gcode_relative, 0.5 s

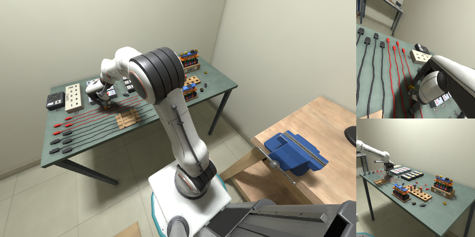R 695 232 35, 8 8 -99, 67 74 11, 11, tips 22 43 177, 22 88 179, 9 62 106, -14 57 94, -30 56 85. Base. Camera 4 117 588, 50 -32 -80, -54 -84 0

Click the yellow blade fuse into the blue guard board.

G91 G1 X-0.3 Y0.4 Z-11.0 A0.0 B0.0 C0.0 S4.8
M100 (thumb) 0.2 2.1 0.1
M100 (index) 0.3 -0.3 -0.5
M100 (ring) 0.0 0.0 -1.0
